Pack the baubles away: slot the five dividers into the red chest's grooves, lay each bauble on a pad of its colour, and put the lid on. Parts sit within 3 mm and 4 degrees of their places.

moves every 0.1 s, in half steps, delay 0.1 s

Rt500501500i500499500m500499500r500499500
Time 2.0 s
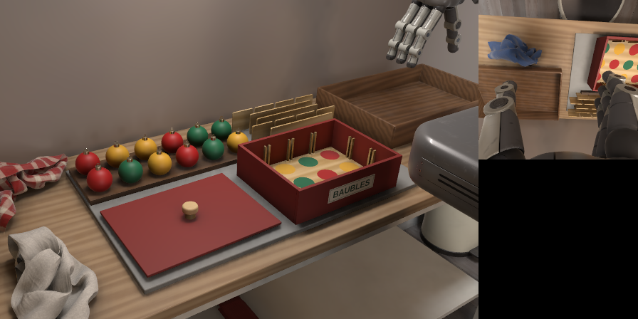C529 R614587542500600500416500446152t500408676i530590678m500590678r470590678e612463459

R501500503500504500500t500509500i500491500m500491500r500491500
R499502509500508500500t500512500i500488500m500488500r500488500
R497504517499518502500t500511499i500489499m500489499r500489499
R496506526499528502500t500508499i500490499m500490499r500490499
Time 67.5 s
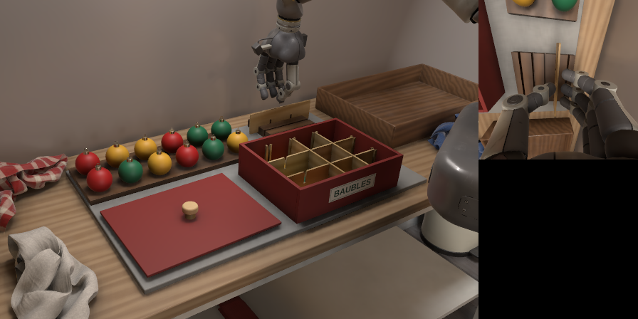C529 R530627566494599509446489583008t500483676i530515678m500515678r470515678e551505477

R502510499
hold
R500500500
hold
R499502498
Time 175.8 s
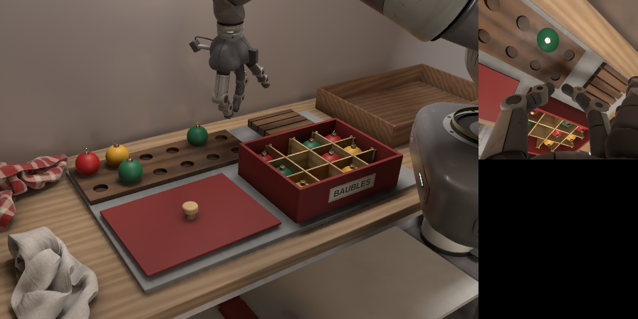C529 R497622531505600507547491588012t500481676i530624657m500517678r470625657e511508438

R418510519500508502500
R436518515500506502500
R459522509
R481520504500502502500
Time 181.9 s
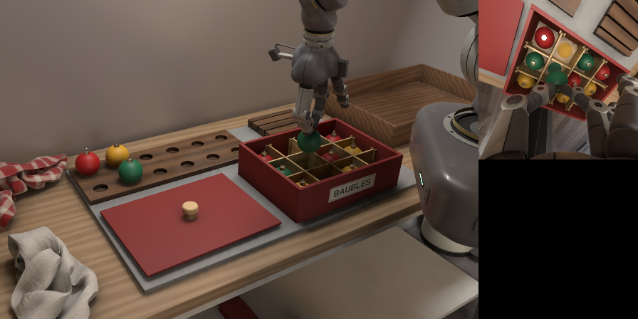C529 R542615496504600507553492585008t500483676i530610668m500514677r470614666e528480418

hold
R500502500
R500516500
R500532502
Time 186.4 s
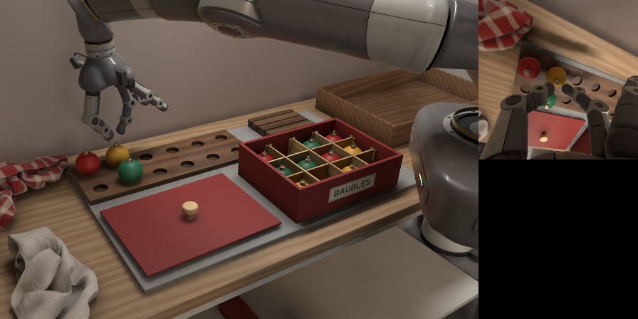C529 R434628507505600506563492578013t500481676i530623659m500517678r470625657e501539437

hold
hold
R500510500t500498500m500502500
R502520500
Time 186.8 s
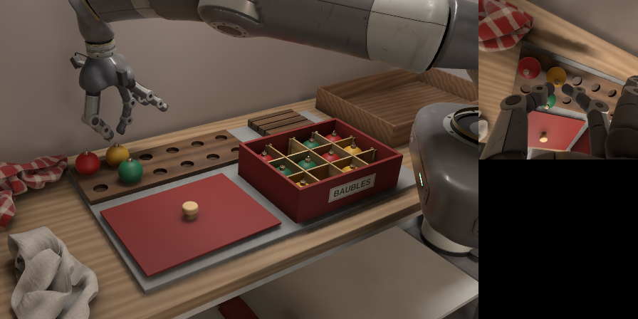C529 R434628508505600506563492578013t500481676i530623659m500517678r470625657e501538437

R500526500
R500526500
R500520500
R500512500
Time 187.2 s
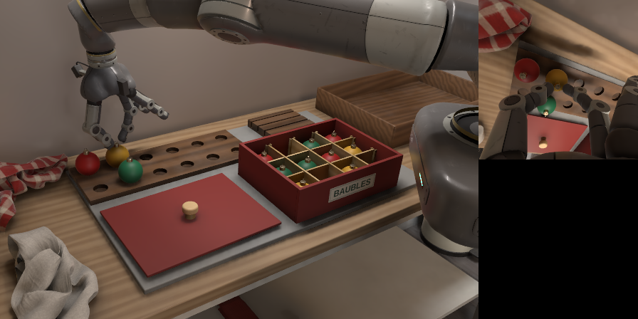C529 R434633508505600506563492578016t500479676i530623659m500519678r470625657e501541437

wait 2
R500500500
hold
Rt500504500i500502498m500495500
Rt500505500m500494500
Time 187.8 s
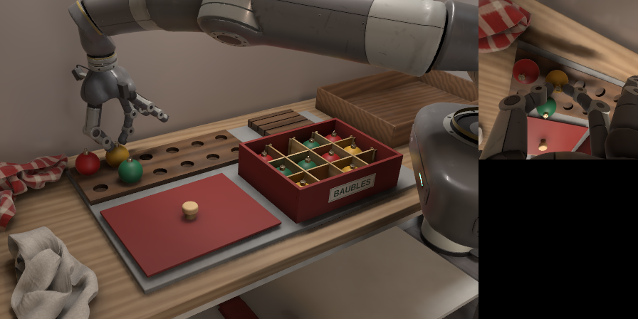C529 R434634508505600506563492578016t500479676i530623659m500519678r470625657e501542437

hold
Rt500501500i500502498m500497499r500499501
Ri500500499m500497498r500497503
Ri500499500r500496503
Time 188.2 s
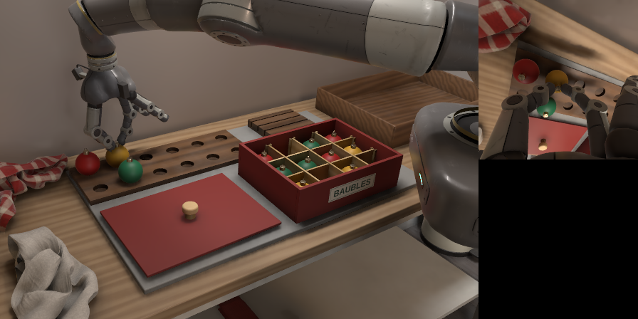C529 R434634508505600506563492578010t500482676i530622660m500515679r470624657e501542437

Rt500501499
Ri500502498m500499499
Rr500496503
Rt500502499i500504497m500497499
Ri500503498r500495504
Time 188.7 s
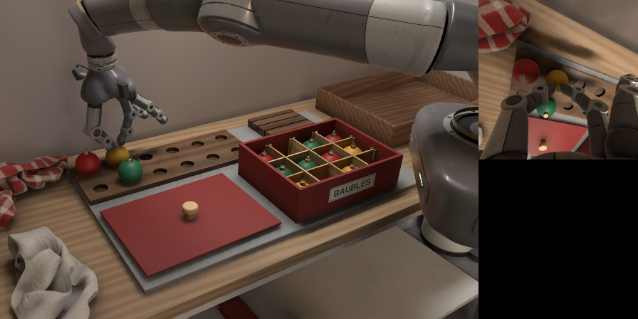C529 R434634508505600506563492578009t500482676i530616664m500515678r470620661e501542437

R500498500t500502499i500502499m500496499r500494504
Ri500499500r500494504
R500498500i500498501r500495503
R500496500r500497502
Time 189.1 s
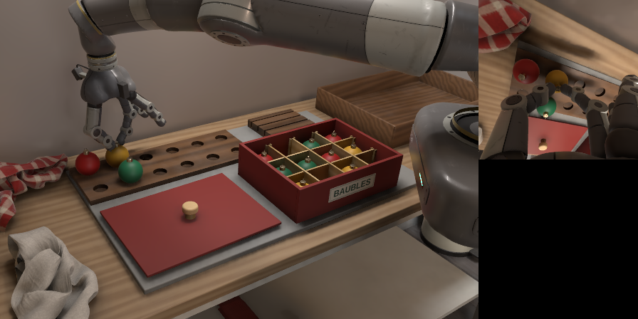C529 R434634508505600506563492578008t500483675i530617664m500514678r470613666e501542437

Ri500502498r500498502
R500496500
R500496500
hold
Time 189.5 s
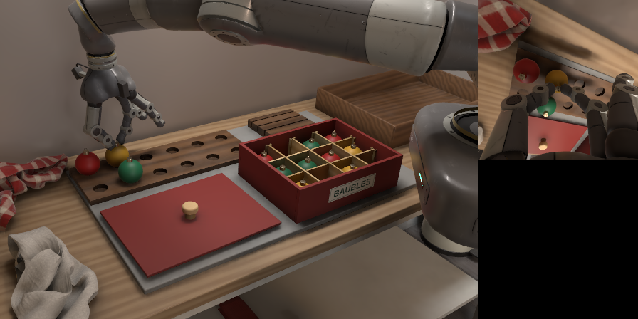C529 R434633508505600506563492578008t500482675i530610669m500514678r470610668e501541437

hold
hold
R506486501
R515470501e498478482
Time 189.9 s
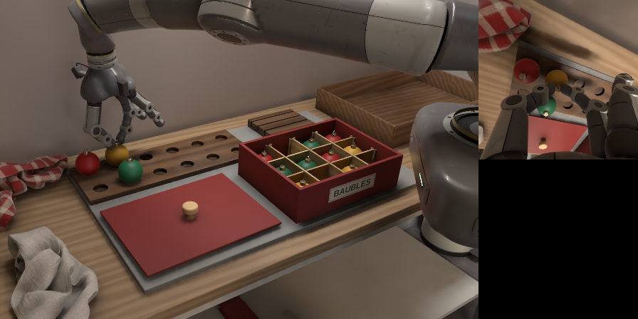C529 R434633508505600506563492578008t500482675i530610669m500514678r470610668e501541437

R531446499
R548428501
R566422503
R583432504
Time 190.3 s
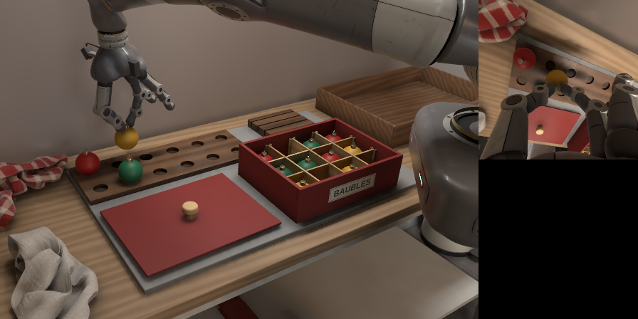C529 R442620508504600506563493578008t500482675i530610669m500514678r470610668e501531431

R597450502
R605470503e518438463
R610486504
R610496506
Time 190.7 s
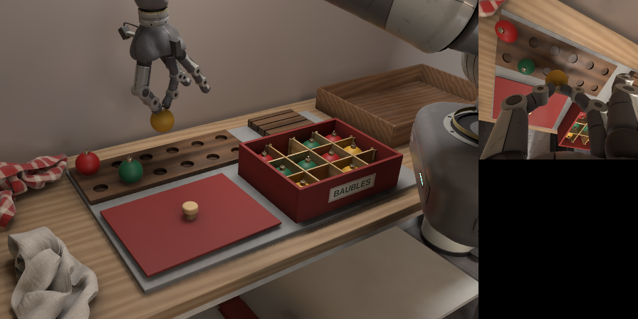C529 R464610509504600506563493578008t500482675i530610669m500514678r470610668e505513422

R612500505
R612500505501500496500
R612498503
R610500504e522464499
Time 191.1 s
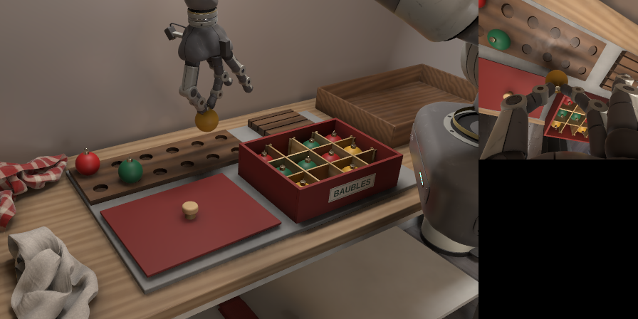C529 R489610510505600507562492578008t500482675i530610669m500514678r470610668e510502418

R610500506e523468503
R610500506e525466511
R608502504e524468515
R601506503
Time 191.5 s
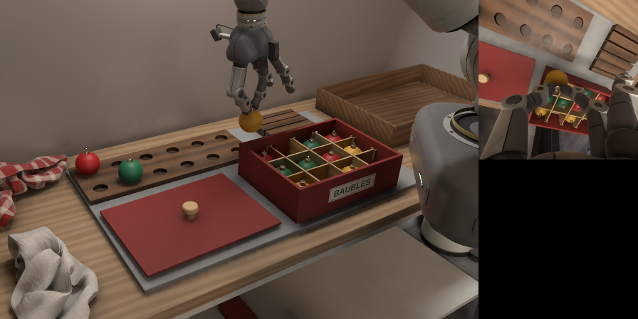C529 R513610510505600507562492578008t500482675i530610669m500514678r470610668e516494420

R583514504
R566520503
R546518502
R527514500
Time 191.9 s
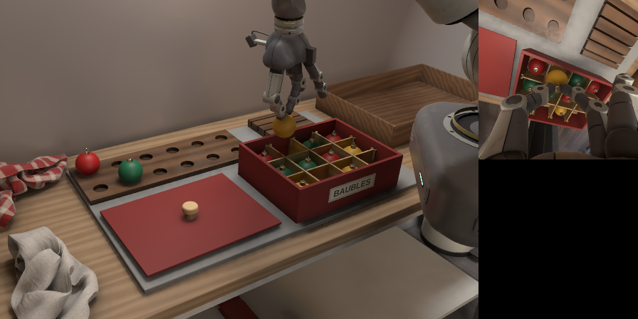C529 R531614511505600506562492578008t500482675i530610669m500514678r470610668e521489425

R510506500
hold
R500500500
hold
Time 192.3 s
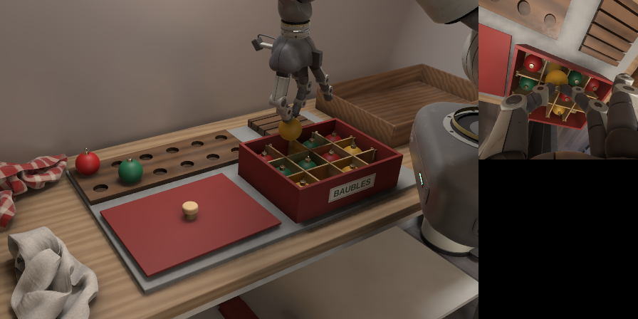C529 R533615511505600506562492578008t500482675i530610669m500514678r470610668e521489426

R500502500
R500516500
R500532500
R500552500
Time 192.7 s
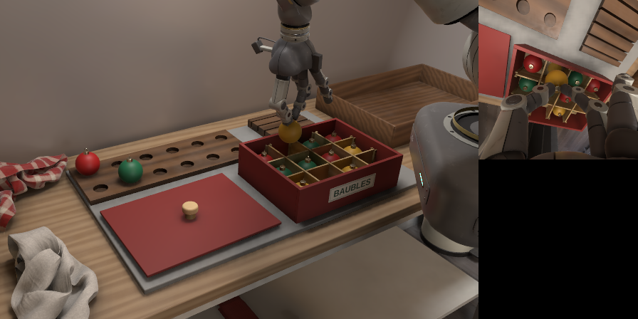C529 R533618511506600506562491578008t500482675i530610669m500514678r470610668e520490427

R500564500
R500560500
R500548500
R500534500e488522511
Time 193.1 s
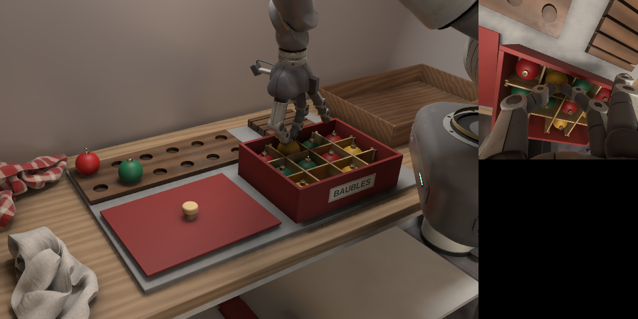C529 R533631511506600506562492578008t500482675i530610669m500514678r470610668e516496432

R500520500
hold
R500502500
hold
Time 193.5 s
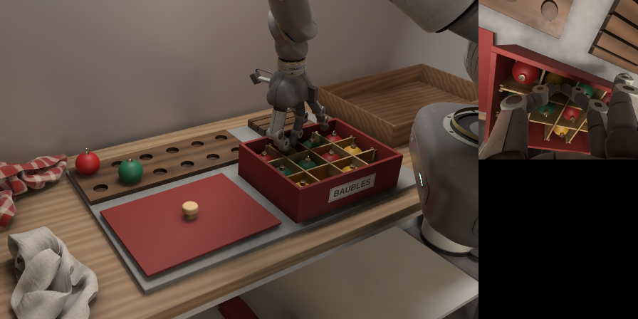C529 R533634511506600506562491578008t500482675i530610669m500514678r470610668e515500434

hold
Ri500505497
Rt500501500i500502499m500499500
R500500500t500499500i500499500m500501500
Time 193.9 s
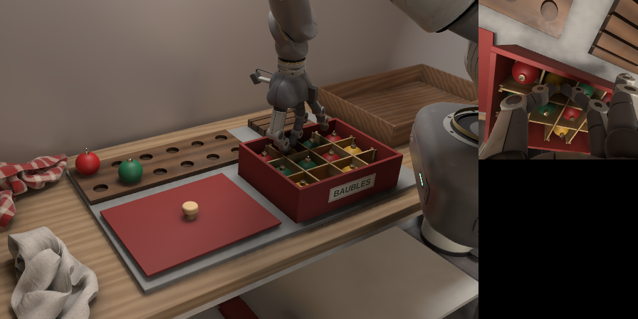C529 R533634511506600507562491578008t500482675i530612668m500514678r470610668e515500434

R500496500i500498501
R500492500i500498502
R500482500i500497502
R498468498i500504497m500502500r500506496
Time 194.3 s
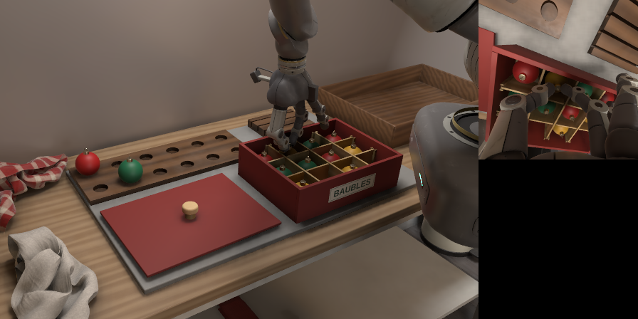C529 R533633511506600507562491578010t500482675i530610669m500515678r470610668e515499434

R479454497500496500500i500511492r500510492
R456446496500488500500i500513490r500511491
R428460490500480500500i500510492r500509493
R407482489500474500500t500499501i500505495r500506495
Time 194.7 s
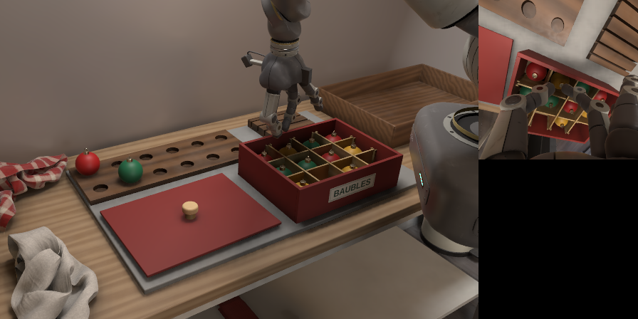C529 R526623510505600507558491581012t500482675i530620661m500517678r470619661e517494428

R397496489500472500500i500505496r500503497
R397500489500472500500i500505496e481522478
R397500489500472500500i500503497r500503497
R396500487500472500500i500503497r500503497
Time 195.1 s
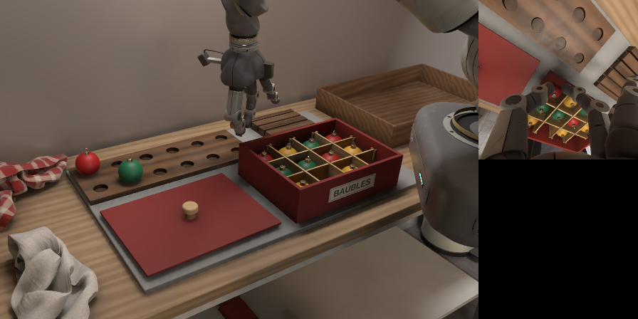C529 R504622508504600508539491592013t500480676i530623659m500517678r470619662e515496422

R399500488498472500500r500503497
R397500489498472502500
R397500489500472502500r500506495
R396500487500470502500
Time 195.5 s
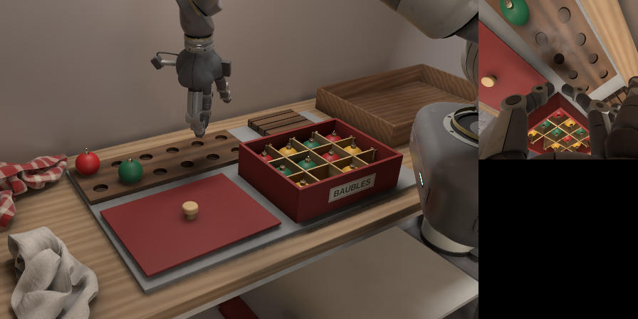C529 R480622505502600508518492598013t500480676i530624657m500517678r470618663e511501421

R399500488500472502500
R399500490500472502500e481538508
R397500489500472502500e480544511
R396500487500472502500
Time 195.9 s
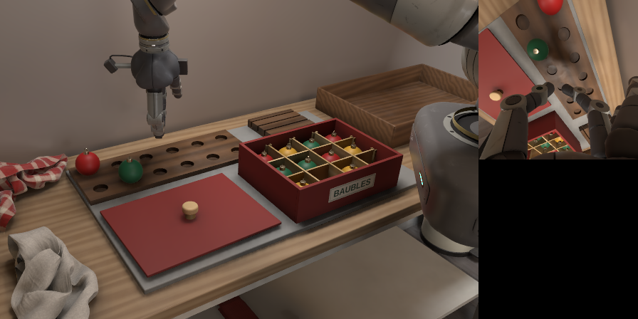C529 R457622503500600508496492600013t500480676i530624657m500517678r470624657e507509422

R399500488500472502500
R399500490500472502500
R404504491498474502500
R412508492498476502500
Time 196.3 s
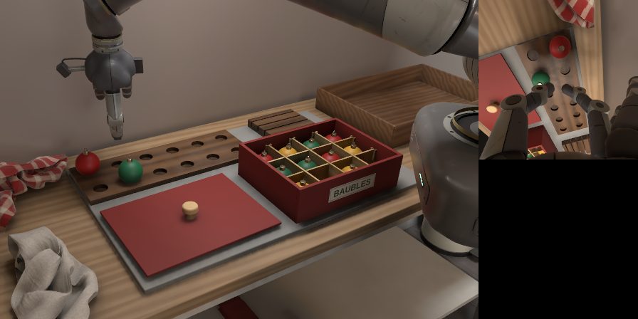C529 R434622500499600508474492596013t500480676i530624657m500517678r470624657e503520428

R429514494500480502500
R448520496500486502500
R471520498500492502500
R490518500
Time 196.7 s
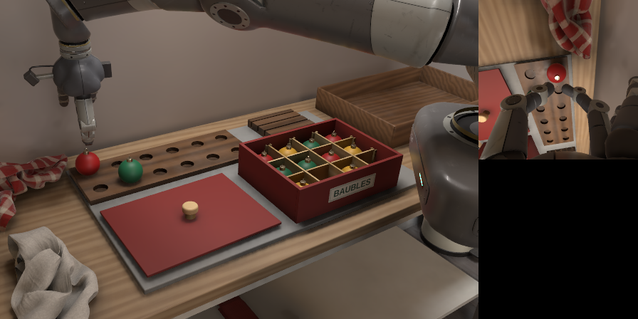C529 R420625498498600508461492592013t500480676i530624657m500517678r470624657e502535437

hold
R500502500
hold
R500500500
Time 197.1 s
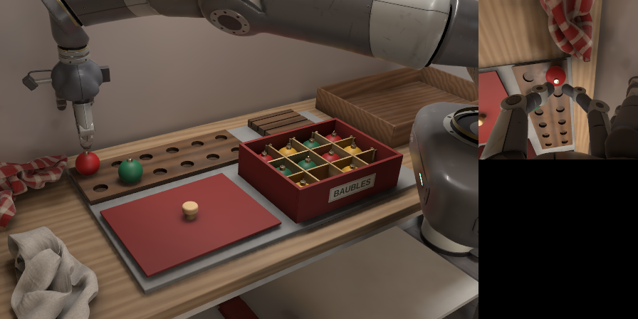C529 R420627498497600508461492592013t500480676i530624657m500517678r470624657e501537438

R500500500t500499500m500502501
R500510500
R500520498
R500526498m500501500
R500528500
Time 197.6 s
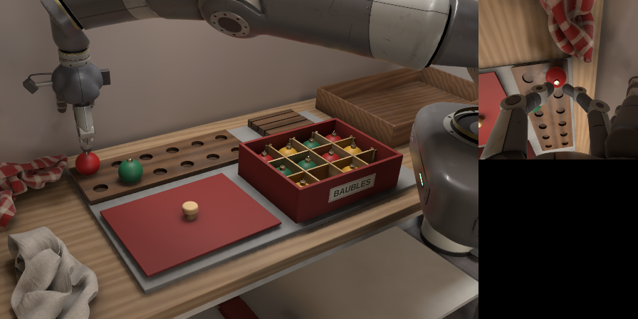C529 R420629498497600508461492592015t500480676i530624657m500518679r470624657e501539438

R500522502
R500512500
hold
hold
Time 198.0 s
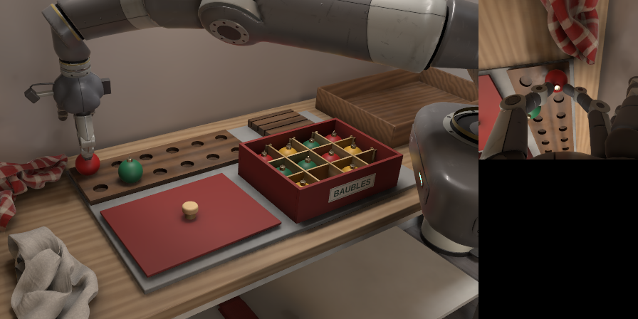C529 R420634498497600508461492592016t500480676i530624657m500519678r470624657e501541439

hold
Rt500505500m500495500
R500500500t500503499i500499501m500496499r500499500
Ri500496503r500498502
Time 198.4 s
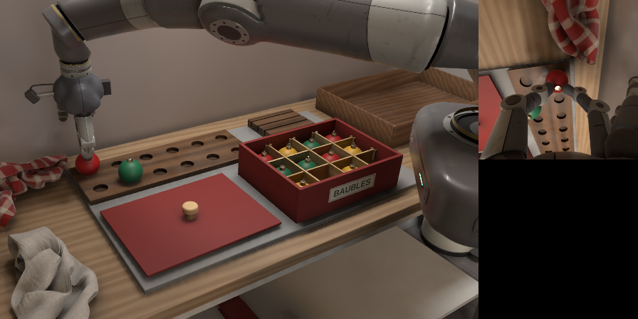C529 R420634498497600508461492592012t500481676i530624657m500517678r470624657e501541439

Rt500503499i500494505m500497499r500497502
Rr500495504
Ri500496503
Rr500496503
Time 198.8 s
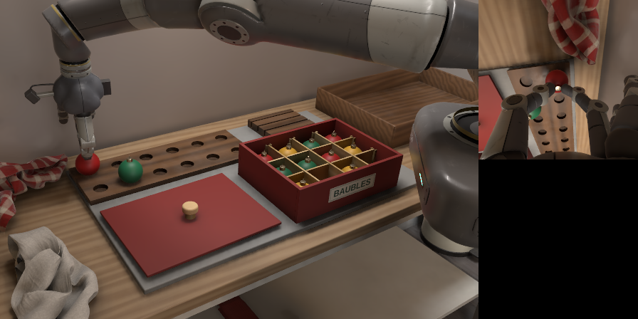C529 R420634498497600508461492592009t500483676i530619662m500515678r470620661e501541439

Ri500498502
hold
Ri500499501m500496499r500499501
Rt500503499i500497502m500495498r500497502
Ri500496502r500495503
R500498500i500495503r500495504
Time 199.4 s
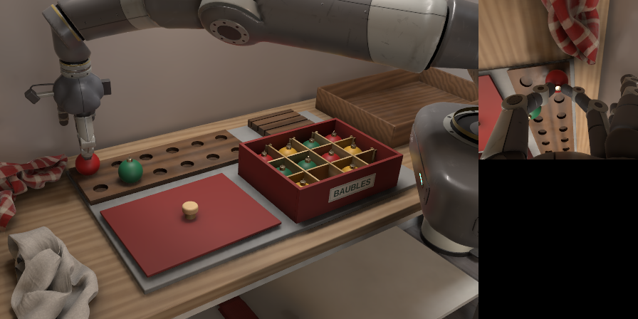C529 R420634498497600508461492592009t500483676i530615665m500515678r470615664e501541439

Ri500496503r500496503
R500498500
R500496500
R500494500
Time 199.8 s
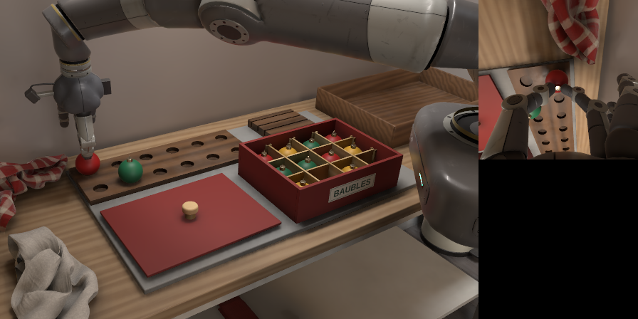C529 R420634498497600508461492592008t500483676i530611668m500514678r470611668e501541439

hold
R500498500
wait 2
R506486499500502500500
R512472499500506500500
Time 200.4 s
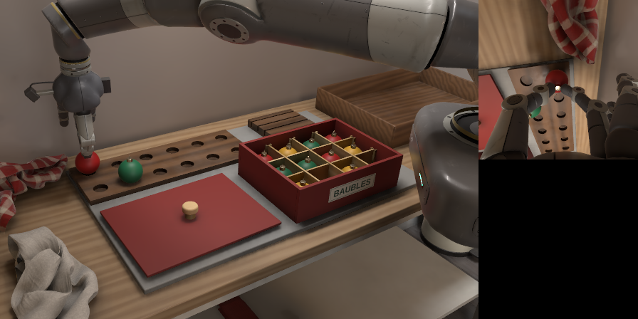C529 R420633498497600508461492592008t500483676i530610668m500514678r470611668e501541439

R530448495500514500500
R548434493500524500500e505420450
R564426492500528500500e511412442
R578432490500532498500e518414443
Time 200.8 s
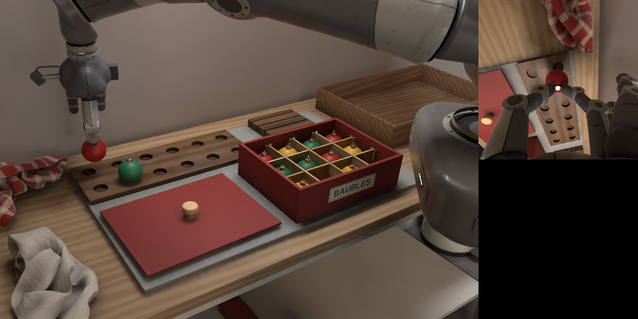C529 R426623497497600508471492595008t500483676i530610668m500514678r470611668e502528431

R590446488500534498500e522420444
R598462488500534498500e526428445
R604480486500534498500e526440451
R606492488500536498500e525450455
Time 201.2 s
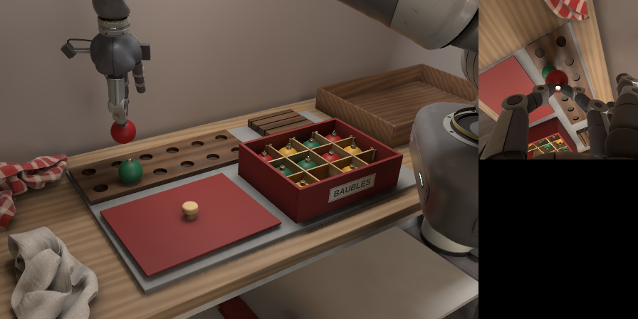C529 R445611495498600508496492600008t500483676i530610668m500514678r470611668e507509418

R606500488499536496500e522460460
R604500486499536496500e522466462
R604500486500536498500e523468466
R606500488500536498500e522470470
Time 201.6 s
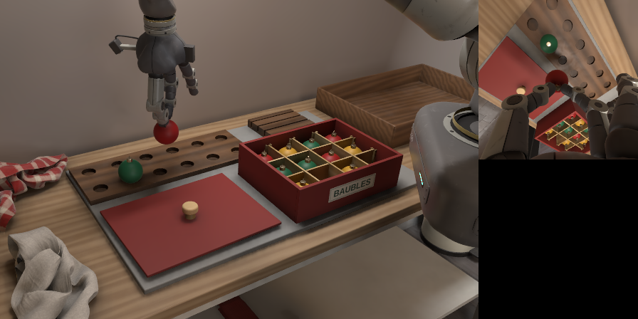C529 R468610492501600508523492597008t500483676i530610668m500514678r470611668e513499409

R606500488500536498500e520474473
R604500486500536498500
R604500486499536496500
R606500488500536498500
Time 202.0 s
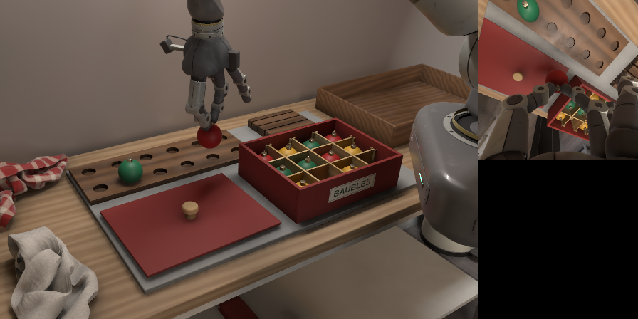C529 R491610489503600507549492587008t500483676i530610668m500514678r470611668e518492403

R604502488500536498500
R604502486500536498500
R604500486500534498500
R602500489500534498500e509492494
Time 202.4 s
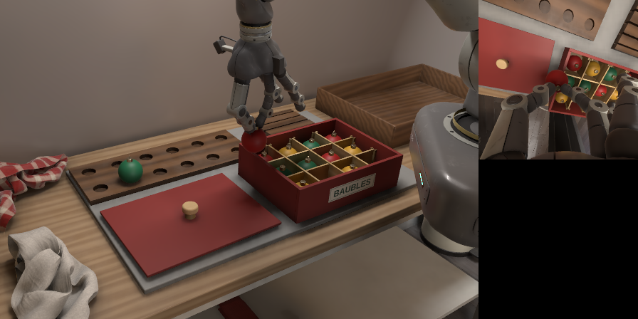C529 R515610486505600506571492570008t500483676i530610668m500514678r470611668e523487400

R598500490500536498500
R592500489500536498500
R580502490500534498500
R568506493500534498500
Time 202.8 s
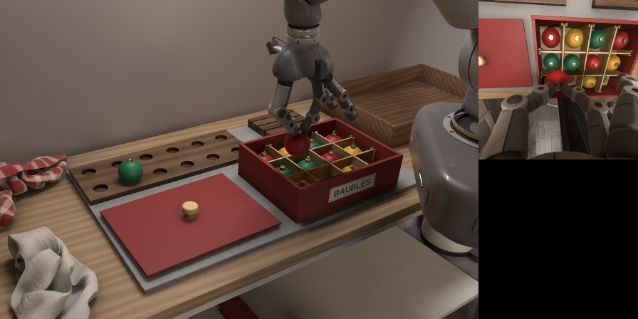C529 R536610483506600504587492548008t500483676i530610668m500514678r470611668e525484400

R554516494500530498500
R542522495500524498500
R528518498500516498500
R516512498500508498500
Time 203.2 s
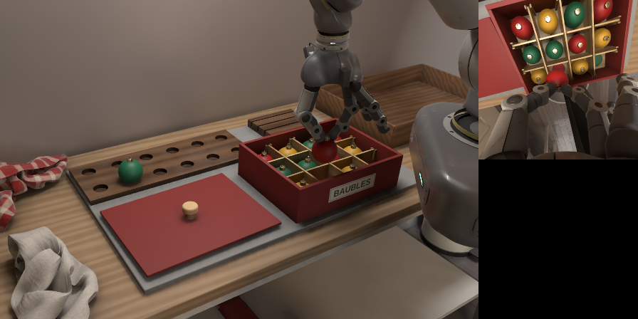C529 R549613482507600502596492527008t500483676i530610668m500514678r470611668e523485403

R508506500500504498500
hold
hold
hold
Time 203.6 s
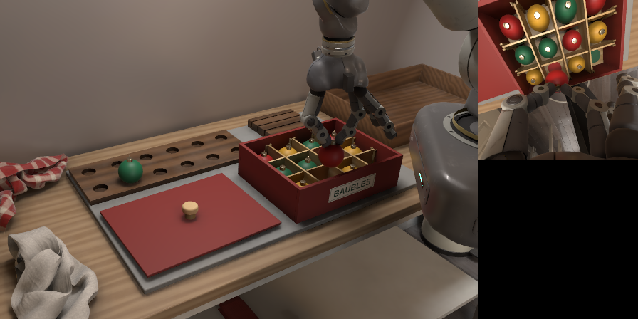C529 R551615481509600502597491522008t500483676i530610668m500514678r470611668e522487405

R500516500
R502534500
R502552500
R500564500
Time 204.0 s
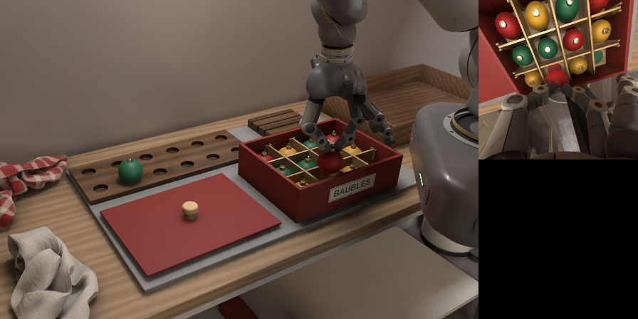C529 R552620481509600501597491522008t500483676i530610668m500514678r470611668e520488407

R500560500
R500548500
R500532500
R500520498
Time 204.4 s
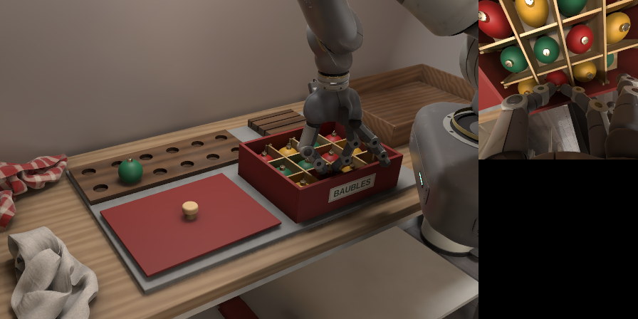C529 R552633481509600501597491522008t500483676i530610668m500514678r470611668e514496415

hold
R502502500
hold
hold
